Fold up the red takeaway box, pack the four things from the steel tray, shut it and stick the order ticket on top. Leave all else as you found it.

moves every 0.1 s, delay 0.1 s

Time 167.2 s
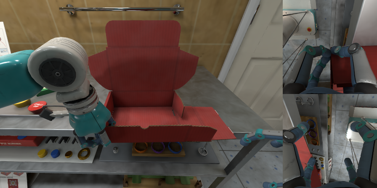C534 R568565278487596525428508431100t500443623i557500623m500557623r444500624e639494237 L472570296507600503431503572004t500512618i505500616m500494616r488500620e401525270 E500534

Lt500490494i489500493m500511492r514502492
L500499499t500497499i497500499m500503499r504501499
Lt500501500i501500500m500499500r499500500
Lt500502500i502500500m500498500r498500500
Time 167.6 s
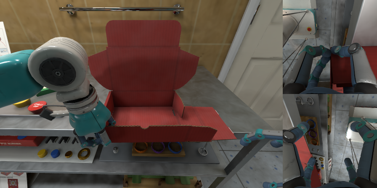C534 R568565278487596524428508431100t500443623i557500623m500557623r444500624e639494237 L472570296507600503431503572007t500513619i505500616m500493617r487500620e401525270 E500534

Lt500503500i503500500m500497500r497500500
Lt500506500i508500501m500493501r493500500
Lt500511502i513500504m500488503r489500501
Lt500511503i515500505m500487504r487500502
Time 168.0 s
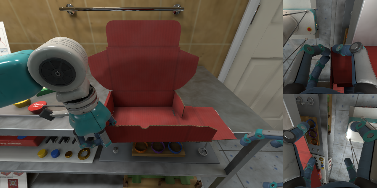C534 R568565278487596524428508431100t500443623i557500623m500557623r444500624e639494237 L472570296507600503431502572017t500518619i511500617m500488618r482500620e401525270 E500534

Lt500506503i512500505m500489504r492500502
Lt500503502i509500503m500492503
Lr499500501
Li503500501m500497501r500500501
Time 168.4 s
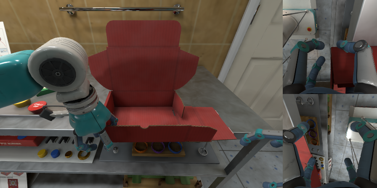C534 R568565278487596525428508431100t500443623i557500623m500557623r444500624e639494237 L472570296507600503431502572038t500526623i525500622m500475622r473500622e401525270 E500534

hold
L500498499
L500494499i501500500
L500483499
L500472499
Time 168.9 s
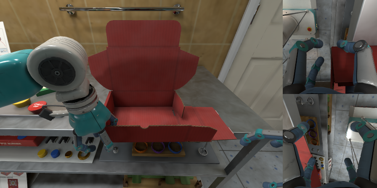C534 R568565278487596524428508431100t500443623i557500623m500557623r444500624e639494237 L472568296507600503431502572040t500527623i527500623m500473623r473500623e401524271 E500534

L500467499e497482516
L500467499e494472522
R499499501 L501468499e494467524
R497499502 L505472502t500495500i495500500m500505500r506500500e499469522
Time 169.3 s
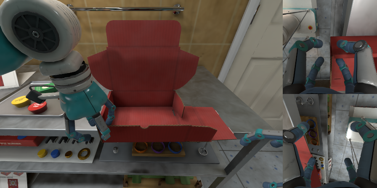C534 R568565278487596524428508431100t500443623i557500623m500557623r444500624e639494238 L472554296507600504431502572040t500527623i527500623m500473623r473500623e400513279 E500534

R497499502 L512484510t500489500i489500500m500511500r512500500e510481517
R498500501 L520494519t500489500i488500500m500511500r512500500
R498500501 L528497526t500493500i492500500m500507500r507500499
R497499502500499500500 L532495531t500491496i487500494m500513494r514500493
